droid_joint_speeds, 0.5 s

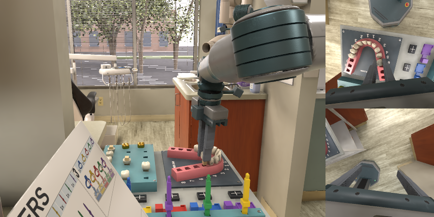R joints 99 48 -83 125 -77 98 -101, 477 -213 228, 0 0 -100, 0 -100 0, 128. L joints 88 65 -103 129 78 -73 -67, 469 307 39, 7 -8 -99, -73 68 -11, 20. Torso joints 756. Base. Camera 246 1055 374, 42 -87 -24, -90 -44 0

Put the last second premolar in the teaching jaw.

[0.00, 0.00, 0.00, 0.00, 0.00, 0.00, 0.00, 0.00, -0.04, -0.01, -0.01, -0.01, -0.04, 0.03, 0.01, 0.89, 0.000, 0.000, 0.000, 0.000]
